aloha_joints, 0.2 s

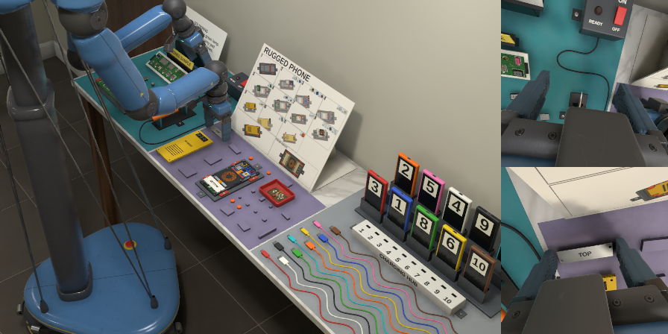R joints -41 17 70 0 -87 14, 426 81 817, 0 0 -100, 44 -90 0, 85. L joints 9 -14 130 0 -96 18, 402 269 967, 34 6 -94, 45 -89 11, 94. Torso joints 768. Base. Camera 189 -1775 2235, 14 75 -65, 98 -18 0
[0.165, -0.244, 2.270, 0.000, -1.678, 0.321, 1.00, -0.709, 0.294, 1.218, 0.002, -1.510, 0.248, 0.90, 0.768, 0.000, 0.000, 0.000]

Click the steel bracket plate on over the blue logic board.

[0.165, -0.244, 2.270, 0.000, -1.678, 0.321, 1.00, -0.709, 0.294, 1.218, 0.002, -1.512, 0.248, 0.49, 0.768, 0.000, 0.000, 0.000]
